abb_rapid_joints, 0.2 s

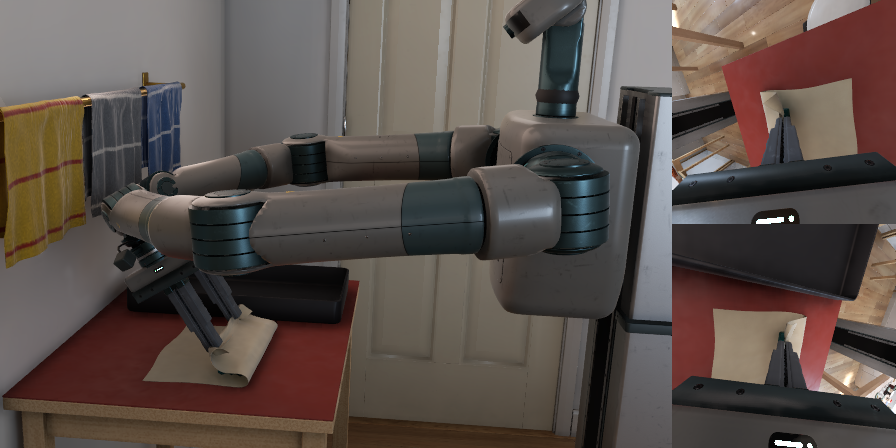R joints 85 15 -94 66 113 -104 -37, 593 -82 51, -53 0 -85, -85 0 53, 2. L joints 85 13 -92 65 112 -104 -36, 592 62 51, -53 0 -85, 85 0 -53, 2. Torso joints 615. Base. Camera 272 1220 539, 10 -97 -23, -99 -11 3
T_ROB_R: MoveAbsJ [85.1,15.4,-93.6,66.3,112.7,-103.6,-37.2], vmax, fine, tool0;
T_ROB_R: g_MoveTo 1.9;
T_ROB_L: MoveAbsJ [84.5,13.3,-92.3,65.0,112.1,-104.0,-36.0], vmax, fine, tool0;
T_ROB_L: g_MoveTo 2.0;
Set_torso [615.1];
Set_base [0.0,0.0,0.0];

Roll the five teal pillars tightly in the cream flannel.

T_ROB_R: MoveAbsJ [84.0,14.8,-93.9,64.7,111.6,-103.1,-38.4], vmax, fine, tool0;
T_ROB_R: g_MoveTo 0.0;
T_ROB_L: MoveAbsJ [83.5,12.8,-92.7,63.6,111.1,-103.3,-37.2], vmax, fine, tool0;
T_ROB_L: g_MoveTo 4.6;
Set_base [0.2,-0.1,0.0];
